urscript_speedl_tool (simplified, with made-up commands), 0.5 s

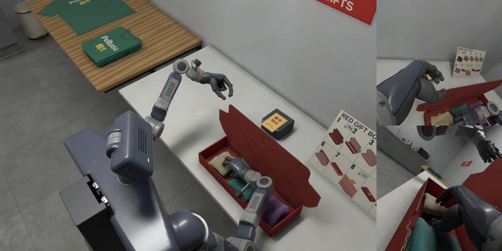R 91 1342 921, -33 82 47, -47 -58 67, 42, tips 15 18 124, 24 76 125, 6 76 125, -10 40 66, -22 39 59. L 92 1049 1112, 46 57 -68, -82 -2 -58, 20, tips 15 -29 124, 24 -64 125, 6 -65 125, -10 -40 66, -21 -39 59. Base. Camera 1382, -5 74 67, 100 7 0

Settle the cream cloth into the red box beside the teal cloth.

right: speedl(in_tool([-0.001, 0.002, 0.010, 0.00, 0.00, 0.00]), a=5)
right: rq_move(146)
right: set_thumb([0.000, 0.005, 0.000])
right: set_index([0.000, -0.005, 0.000])
right: set_middle([0.000, -0.005, 0.000])
right: set_ring([0.000, 0.000, 0.000])
right: set_little([0.000, 0.000, 0.000])
left: speedl(in_tool([0.000, 0.000, 0.000, 0.00, 0.00, 0.00]), a=5)
left: rq_move(202)
left: set_thumb([0.000, 0.000, 0.000])
left: set_index([0.000, 0.000, 0.000])
left: set_middle([0.000, 0.000, 0.000])
left: set_ring([0.000, 0.000, 0.000])
left: set_little([0.000, 0.000, 0.000])
set_base([0.000, 0.000, 0.000])
